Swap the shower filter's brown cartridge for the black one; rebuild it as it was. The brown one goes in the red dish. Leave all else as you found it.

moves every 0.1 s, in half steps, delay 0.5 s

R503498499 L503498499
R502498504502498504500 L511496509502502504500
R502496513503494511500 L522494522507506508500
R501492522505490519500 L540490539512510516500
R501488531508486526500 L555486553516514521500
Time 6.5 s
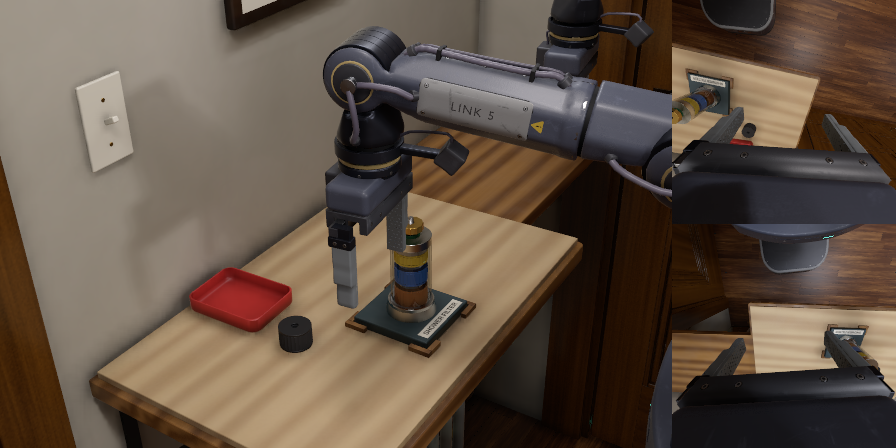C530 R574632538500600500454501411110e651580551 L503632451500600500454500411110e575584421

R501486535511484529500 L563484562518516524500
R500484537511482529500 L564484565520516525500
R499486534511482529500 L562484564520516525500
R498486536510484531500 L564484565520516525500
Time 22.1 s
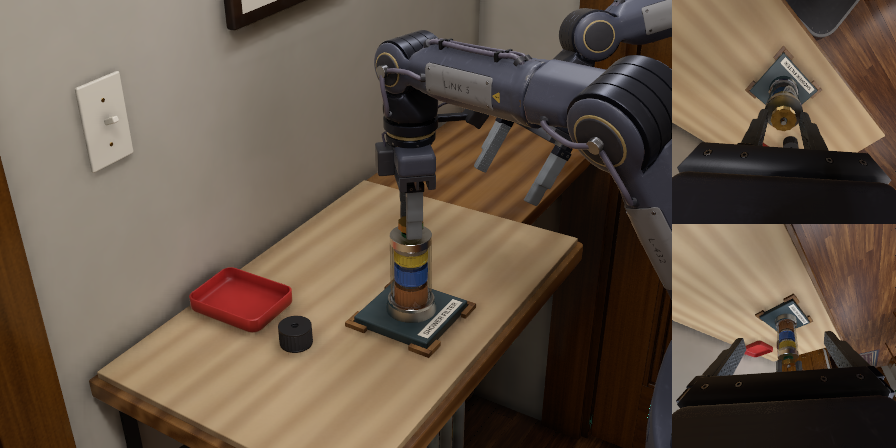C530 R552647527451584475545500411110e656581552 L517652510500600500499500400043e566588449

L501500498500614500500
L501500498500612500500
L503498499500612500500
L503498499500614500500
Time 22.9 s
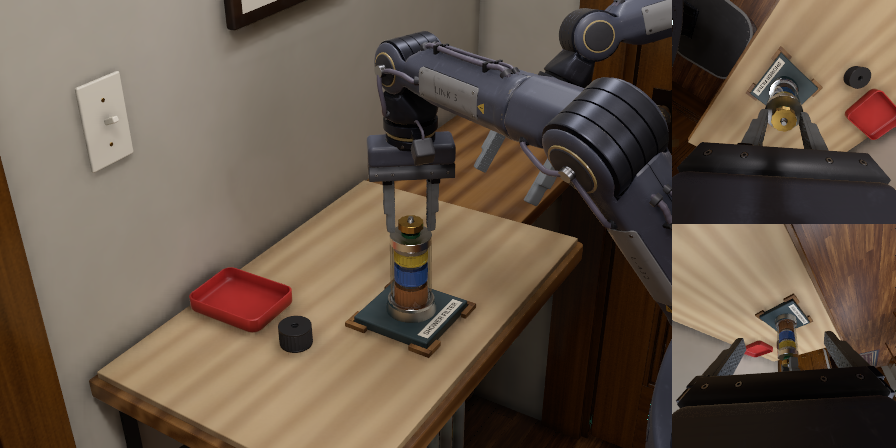C530 R552647527451584475545500411110e656580552 L517652510500600500400500508043e560591443

L503498499500614500500
L501498498500612500500
L501498498500614500500
L503498499500606500485
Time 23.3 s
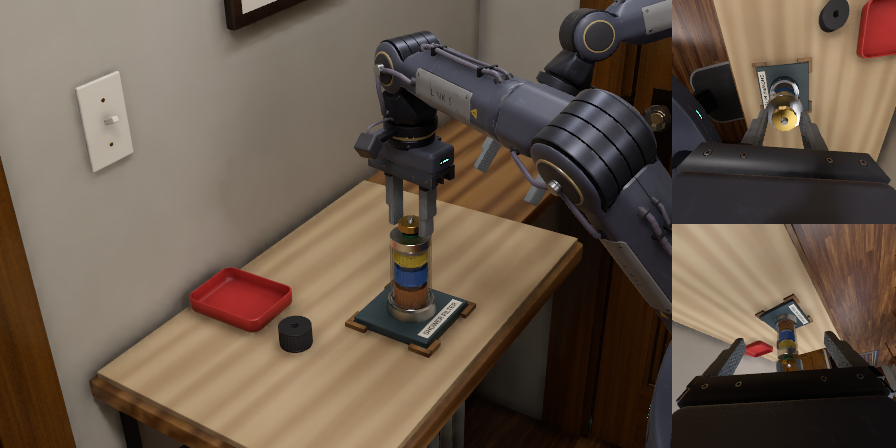C530 R552647527451584475545500411110e656580552 L517652510500600500437500578043e556593442

L503498499500574500500
L503500499500532500500
L501500498500510500500
hold
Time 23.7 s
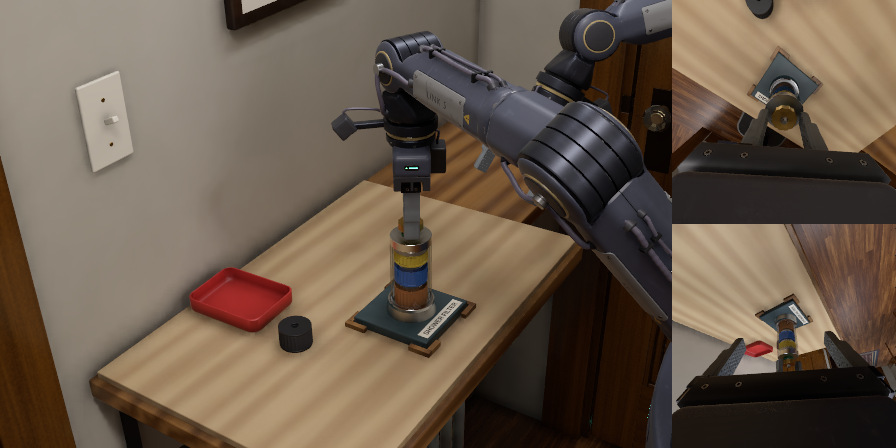C530 R552647527451584475545500411110e656580552 L517652510500600500515500599043e553596440

hold
hold
hold
L503500499500454500500
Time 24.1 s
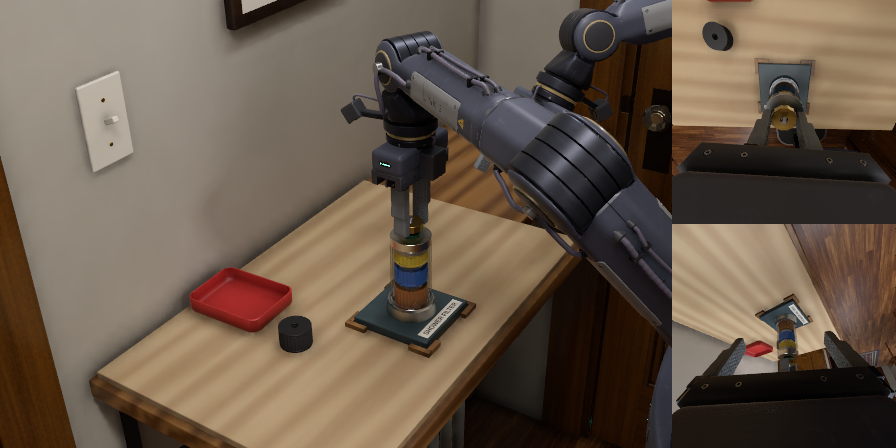C530 R552647527451584475545500411110e656580552 L518652510500600500563500578033e551597439

L503500499500408500500e509494505
L501500498500388500500
L501500498500384500500
L501500498499384502500
L501498498499386502500
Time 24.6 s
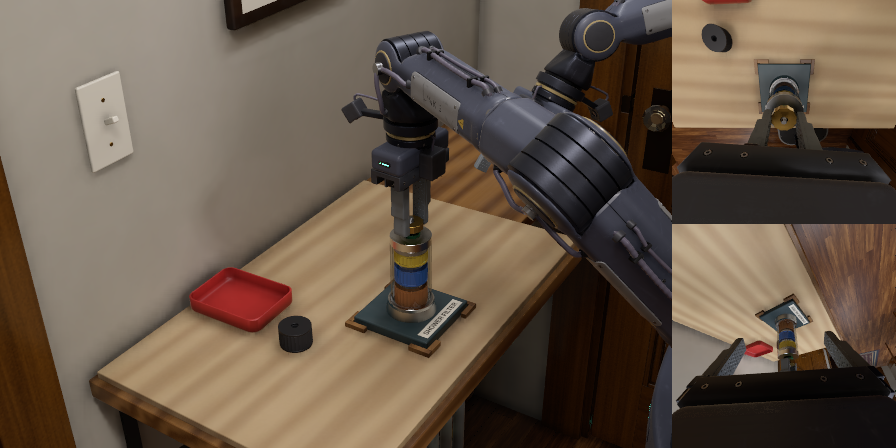C530 R552647527451584475545500411110e656580552 L518652510500600500554500584033e552597439

L501498498500388500500
L501498498500388500500
L501498498499386502500
L502498497499386502500
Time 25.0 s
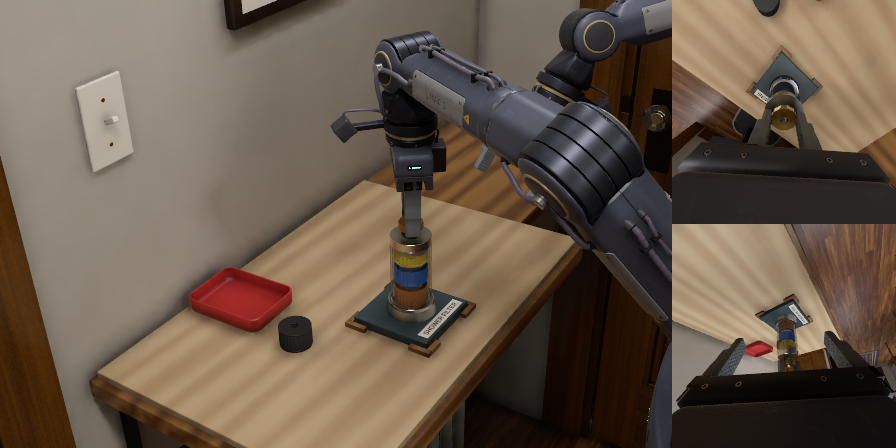C530 R552647527451584475545500411110e656581552 L518652510501600500487500599033e554595440

L502498497500386500500
L502498497500388500500
L502498497500386500500
L504498498500384500500
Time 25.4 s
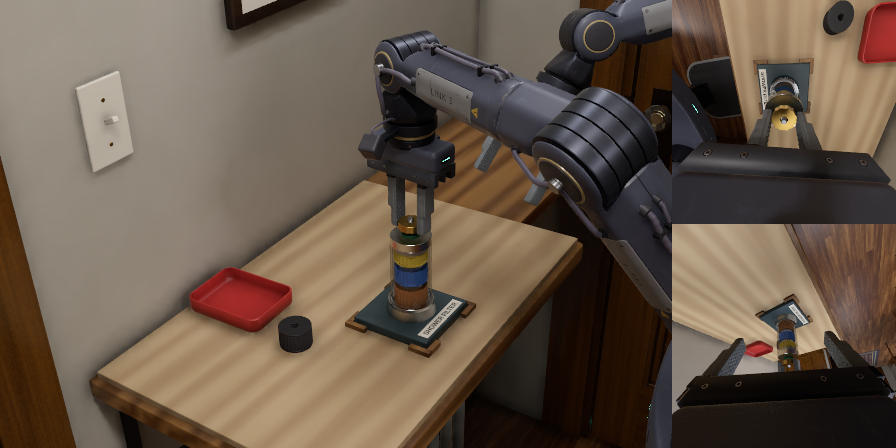C530 R552647527451584475545500411110e656581552 L517652510500600500413500550033e558592443

L503498499500388500500
L503498499500388500500
L503498499500384500500
L503498499500386500500
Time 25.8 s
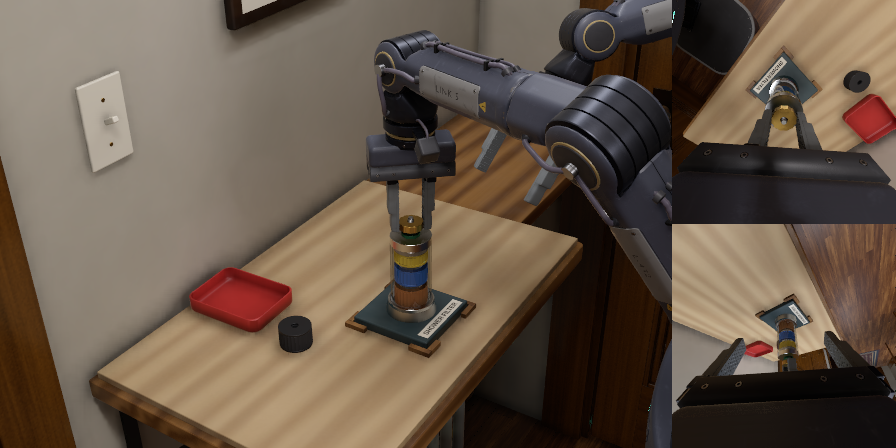C530 R552647527451584475545500411110e656581552 L517652510500600500402500480033e561591444

L503498499500384500500
L503498499500386500500e508496509
L503498499500386500500
L503498499500384500500
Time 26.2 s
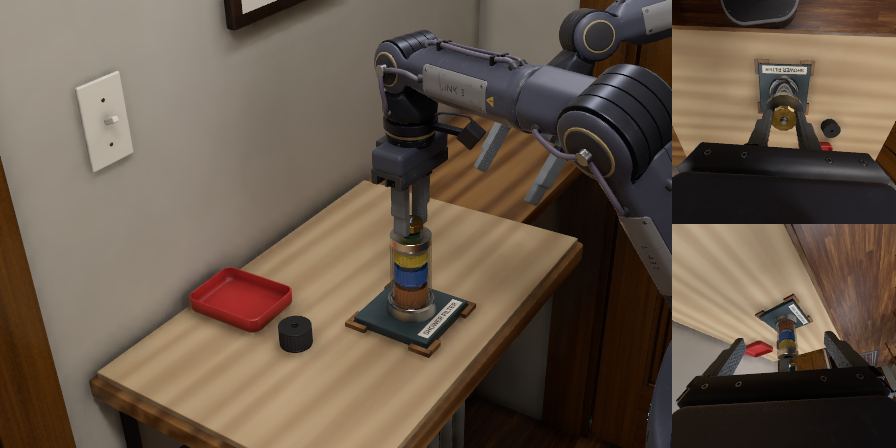C530 R552647527451584475545500411110e656581552 L517652510500600500446500416033e564589447

L503498499500386500500
L503498499500384500500
L503498499500386500500
L503498499500388500500
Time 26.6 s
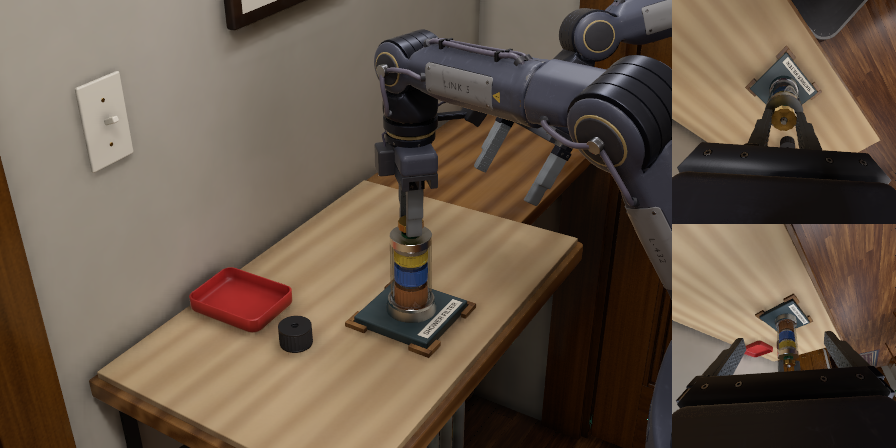C530 R552647527451584475545500411110e656581552 L517652510500600500525500403033e567588449

L503498499500386500500
L503498499500392500511
L503498499500428500500
L503498499500466500500
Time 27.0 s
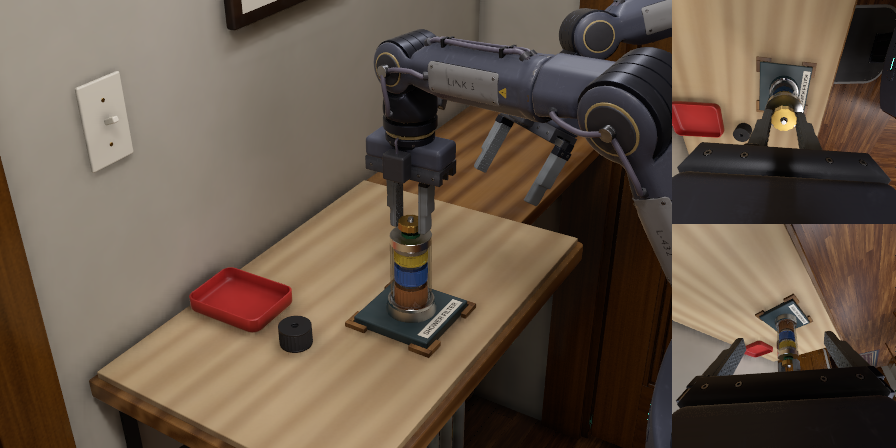C530 R552647527451584475545500411110e656581552 L517652510500600500588500453033e570586452

hold
L501500498500506500500
L501500498500546500500
L502500497500586500500
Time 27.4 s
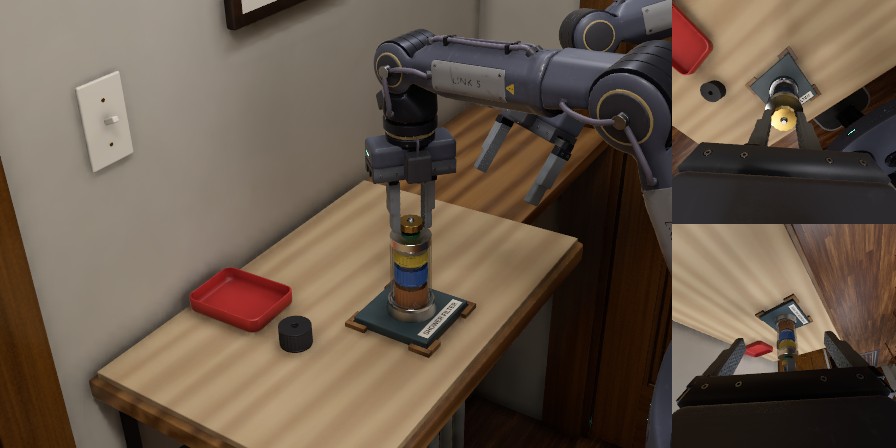C530 R552647527451584475545500411110e656581552 L517652510500600500596500528033e573586455

L502498497500608500500
L501498498500614500500
L501498498500614500500
L501498498500612500500
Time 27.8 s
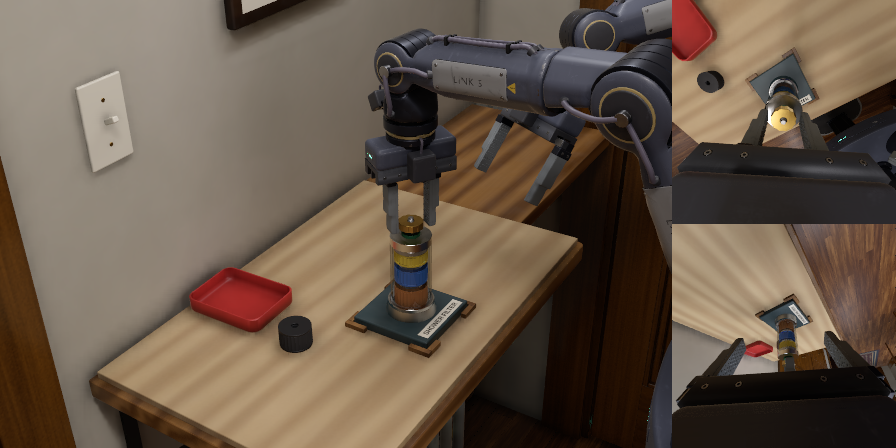C530 R552647527451584475545500411110e656581552 L518652510500600500597500523044e573586455

L501498498500614500500
L501498498500614500500
L501498498500616500500
L503500499500614500500
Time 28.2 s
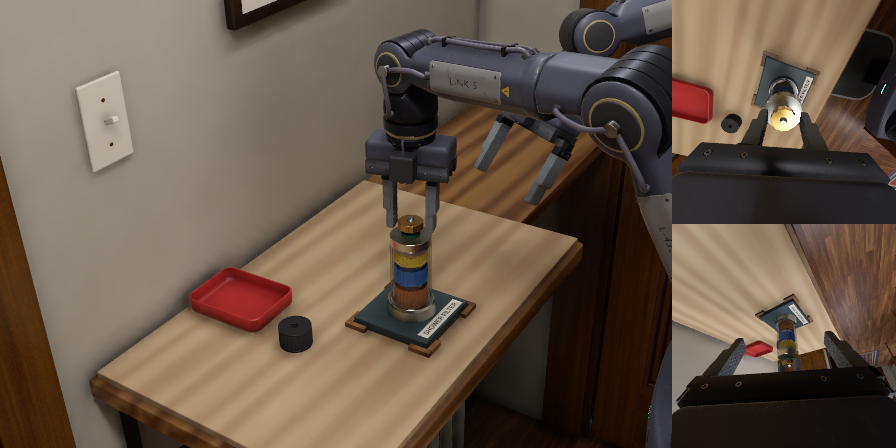C530 R552647527451584475545500411110e656581552 L518652510500600500585500447044e570586452

L503500499500616500500
L503498499501612498500
L501498498500612500500
L501498498500614500500
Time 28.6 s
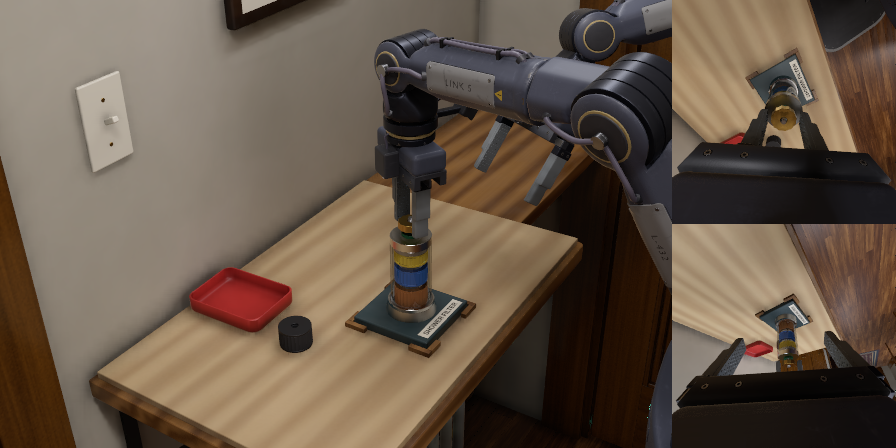C530 R552647527451584475545500411110e656581552 L517652510500600500530500404044e568587450

L503500499500616500500
L501500498500614500500
L501500498500614500500e479514488
L501498498500614500500
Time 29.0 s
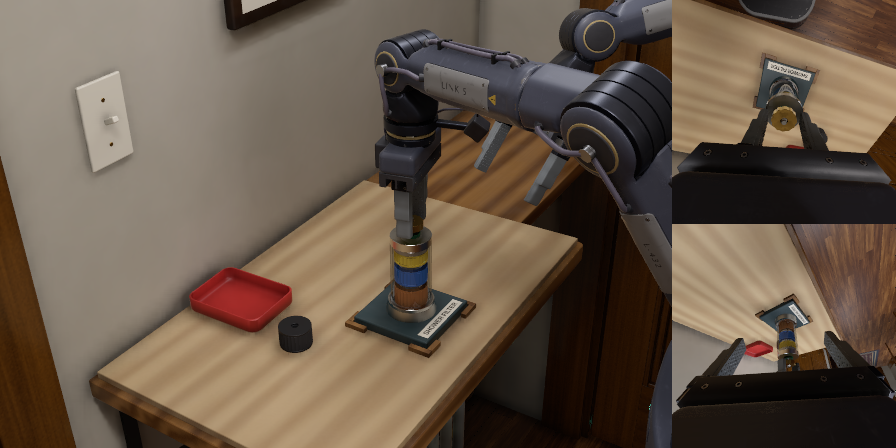C530 R552647527451584475545500411110e656581552 L517652510500600500442500418044e564589447

L503498499500614500500
L502498501500614500500
L503500499500614500500
L501500498500614500500
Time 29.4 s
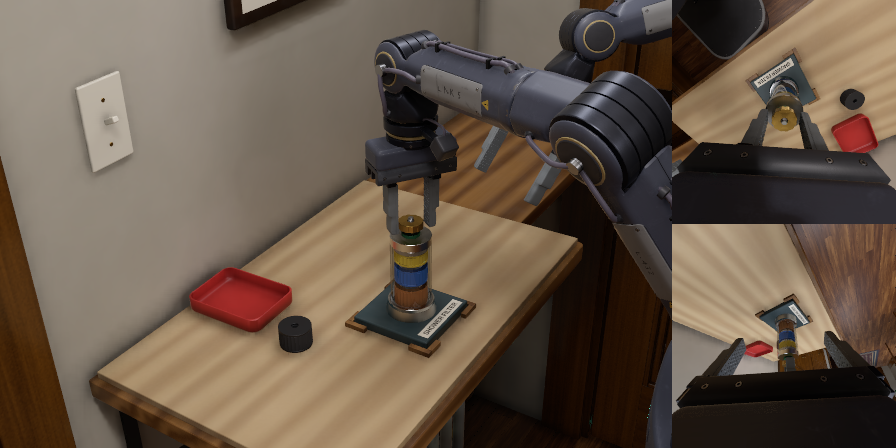C530 R552647527451584475545500411110e656581552 L517652510500600500403500477044e562590445

L503498499500614500500
L501498498500614500500
L503498499500614500500
L501500498500614500500
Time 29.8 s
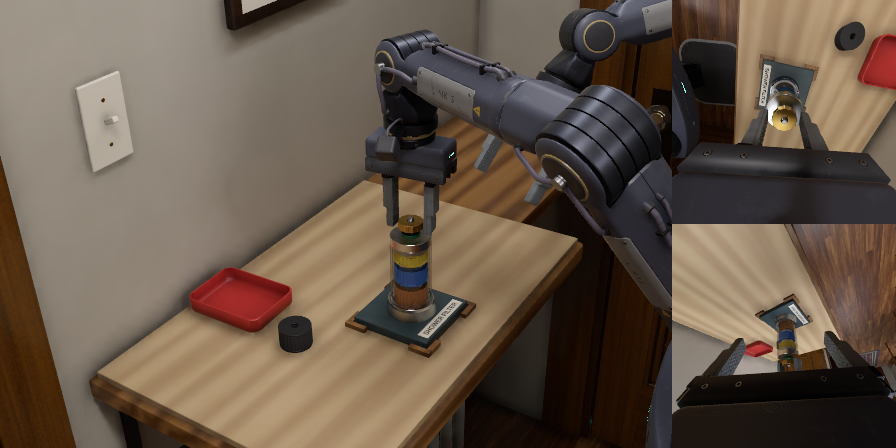C530 R552647527451584475545500411110e656581552 L517652510500600500417500555044e558592443

L503500499500612500500
L503498499500608500485
L503498499500572500500
L501498498500536500500
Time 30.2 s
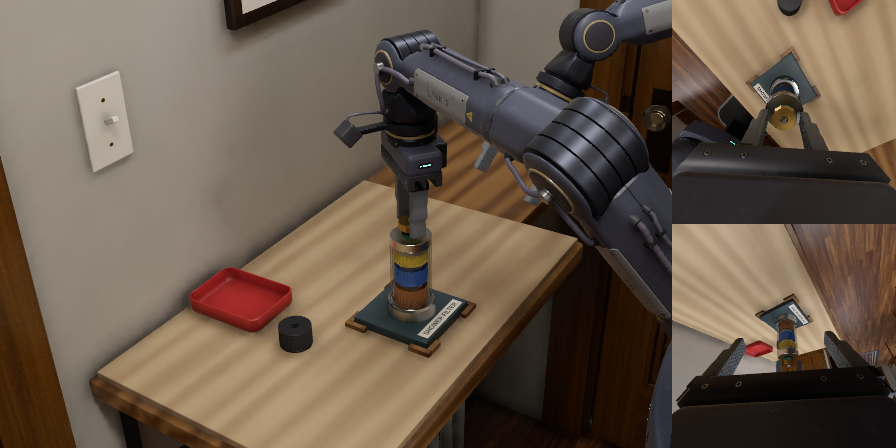C530 R552647527451584475545500411110e656581552 L517652510500600500484500599044e555595441

hold
hold
hold
L503498499500500500495
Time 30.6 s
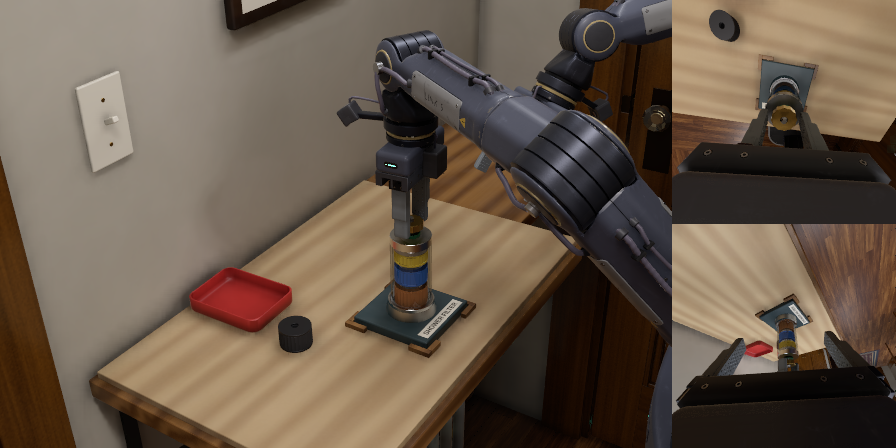C530 R552647527451584475545500411110e656581552 L518652510500600500557500582044e552597440

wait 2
L503498499500454500500
L501498498500408500500e507492504
L501498498500390500500
L501498498500386500500
L501498498500384500500
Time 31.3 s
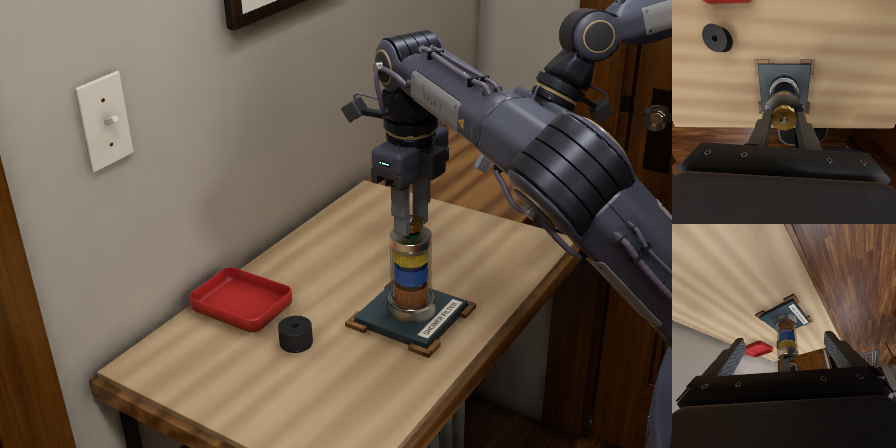C530 R552647527451584475545500411110e656581552 L518652510500600499564500577033e551598439

L501498498499384502500
L501498498499386502500
L501498498500386500500
L501498498500386500500
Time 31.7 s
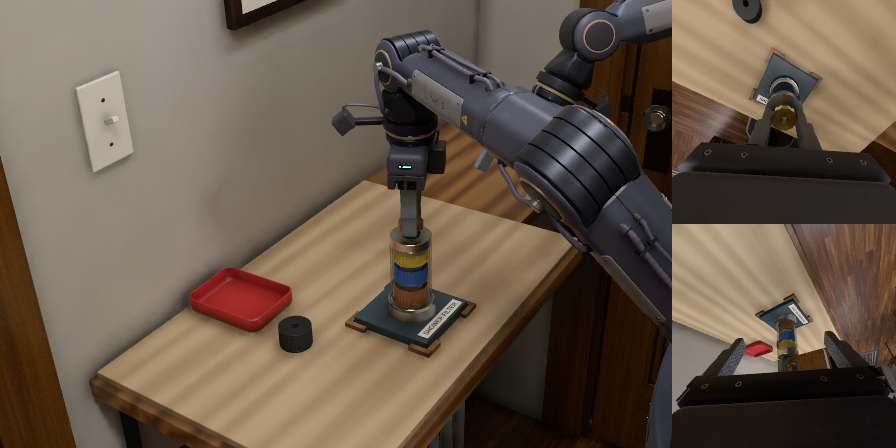C530 R552647527451584475545500411110e656580552 L518652510500600500508500600033e553596440

L502498497499384502500
L502498497499384502500
L502498497499386502500
L502498497499386502500
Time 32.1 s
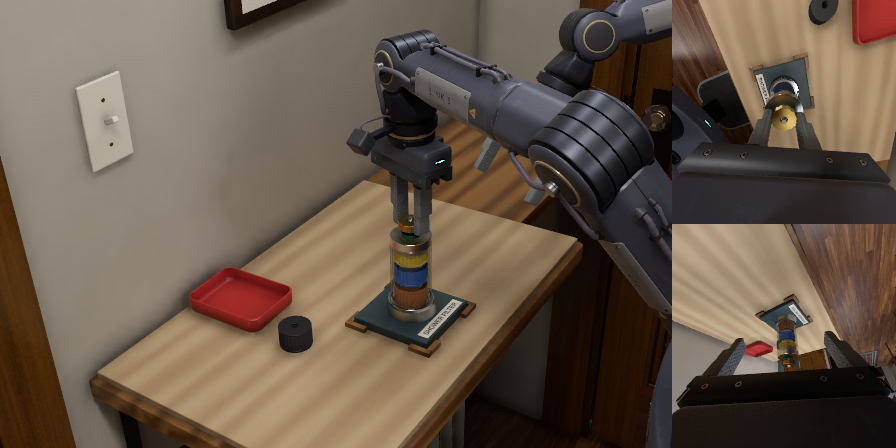C530 R552647527451584475545500411110e656580552 L518652510500600500433500574033e556593442

L502498497500388500500
L504498498500386500500
L504498498498384499500
L504498498498386499500
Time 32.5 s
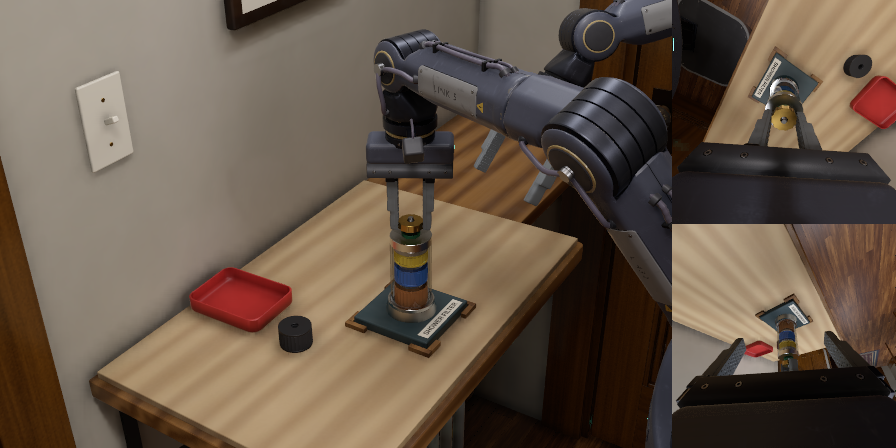C530 R552647527451584475545500411110e656580552 L517652510500600500400500501033e560591444

L504498498500388500500
L504498498500388500500
L504498498498386499500e509498512
L504498498498384499500
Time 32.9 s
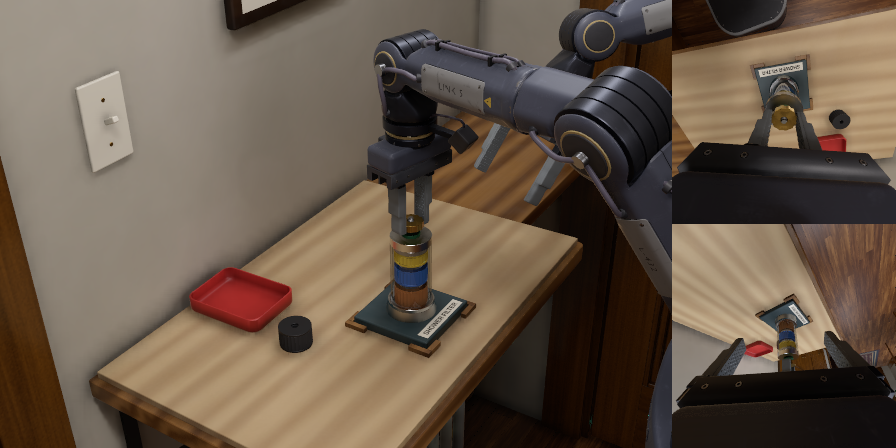C530 R552647527451584475545500411110e656580552 L517652510500600500431500427033e563589446

L504498498500388500500
L503498499500388500500
L503498499498386499500
L503498499500386500500
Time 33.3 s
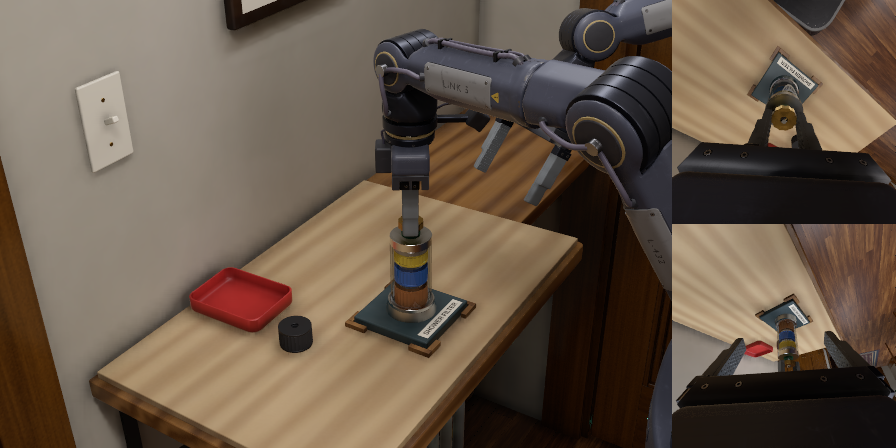C530 R552647527451584475545500411110e656580552 L517652510500600500506500400033e566588448

L503498499500384500500
L503498499500388500500
L503498499500394500511
L503498499500428500500
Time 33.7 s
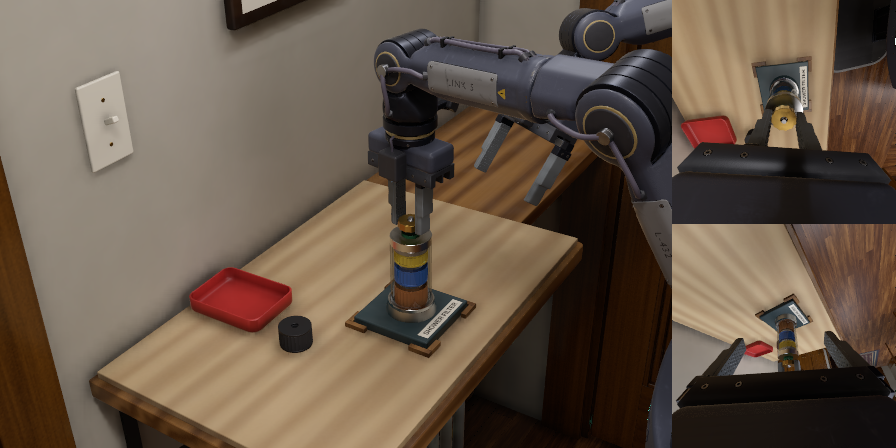C530 R552647527451584475545500411110e656581552 L517652510500600500582500443033e570586452

L503498499500466500500
L503498499500490500500
L501498498500506500500
L501498498500544500500
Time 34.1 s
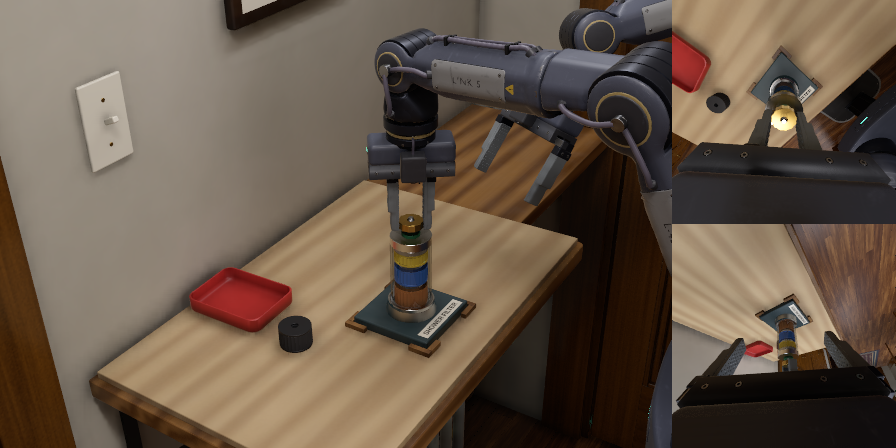C530 R552647527451584475545500411110e656581552 L517652510500600500598500520033e573586455

L501498498500586500500
L503500499500610500500
L501500498500614500500
L501498498500614500500
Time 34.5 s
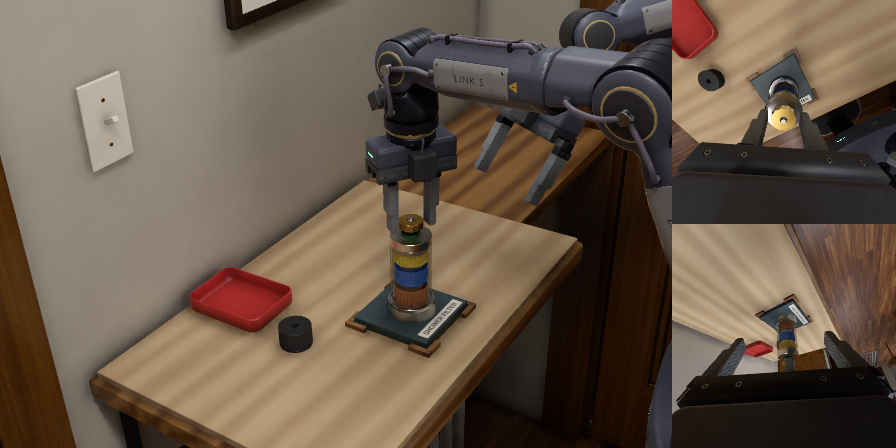C530 R552647527451584475545500411110e656581552 L518652510500600500594500535044e574585456

L501498498500612500500
L503498499500614500500
L501498498500614500500
L501498498500616500500
